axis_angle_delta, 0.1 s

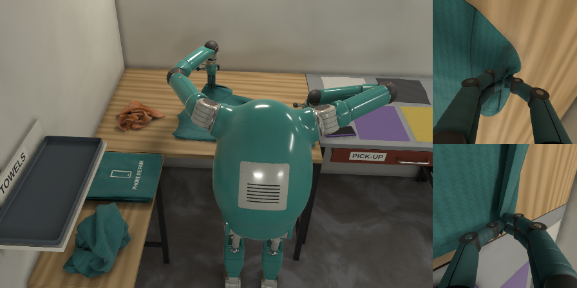R 479 -228 834, 60 2 -80, 80 2 60, 0, tips 0 -8 145, 12 5 147, -12 5 147. L 654 268 871, 10 2 -99, 99 13 11, 0, tips 0 7 146, 12 -7 147, -12 -7 147. Base. Camera -1319 87 2074, 77 6 -63, 8 -100 0

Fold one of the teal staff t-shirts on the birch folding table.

right position: 0.0 0.0 0.0; rotation: -0.93 0.25 0.28 0.1; thumb: 0.0 2.5 -1.5; index: 0.0 -2.1 -1.1; middle: 0.0 -1.9 -1.0
left position: -1.4 -0.2 1.5; rotation: 0.04 -0.97 -0.23 4.4; thumb: 0.0 -2.7 -1.6; index: 0.0 2.3 -1.2; middle: 0.0 2.0 -1.0
base: 0.0 0.0 0.0
